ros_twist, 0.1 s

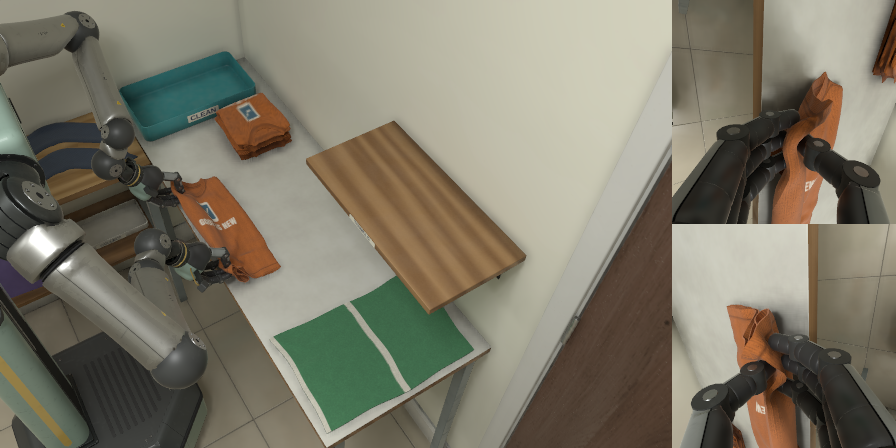R 406 -147 809, 58 0 -81, -81 0 -58, 1, tips 0 -15 145, 23 -4 144, 0 4 148, -23 -5 145. L 406 138 806, 57 1 -82, 82 1 57, 2, tips 0 17 145, 23 4 144, 0 -3 147, -23 3 145. Base. Camera 151 -1064 2130, 33 53 -78, 85 -53 1

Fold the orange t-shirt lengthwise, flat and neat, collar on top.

right_twist: {linear: {x: 0.034, y: 0.019, z: 0.038}, angular: {x: 0.05, y: 0.11, z: 0.08}}
right_gripper: {position: 0.000}
right_thumb: {thumb_x: 0.000, thumb_y: 0.000, thumb_z: 0.000}
right_index: {index_x: 0.000, index_y: 0.000, index_z: 0.000}
right_middle: {middle_x: 0.000, middle_y: 0.000, middle_z: 0.000}
right_ring: {ring_x: 0.000, ring_y: 0.000, ring_z: 0.000}
left_twist: {linear: {x: 0.030, y: 0.008, z: 0.037}, angular: {x: 0.06, y: 0.14, z: 0.00}}
left_gripper: {position: 0.000}
left_thumb: {thumb_x: 0.000, thumb_y: 0.000, thumb_z: 0.000}
left_index: {index_x: 0.000, index_y: 0.000, index_z: 0.000}
left_middle: {middle_x: 0.000, middle_y: 0.000, middle_z: 0.000}
left_ring: {ring_x: 0.000, ring_y: 0.000, ring_z: 0.000}
cmd_vel: {linear: {x: 0.000, y: 0.000}, angular: {z: 0.00}}
